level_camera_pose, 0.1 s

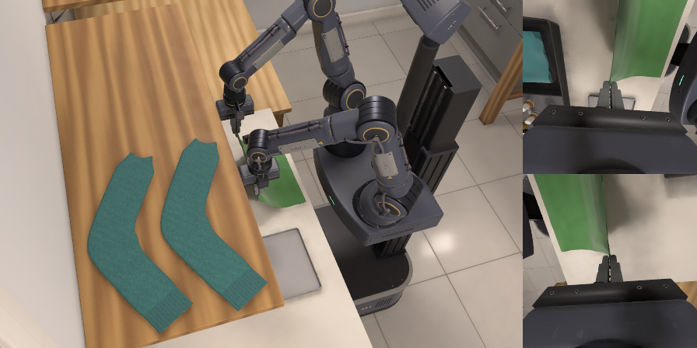R -40 1342 1112, 2 100 -7, -95 0 -30, 2. L 32 1339 878, -1 100 3, 95 -1 31, 2. Base. Camera 1466, 3 82 57, 100 -3 0
R490835528502600493405500470002 L508835469499600503595499531002 B500500500

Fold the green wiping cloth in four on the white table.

R485840526502600493405500470000 L503840468499600503595500531000
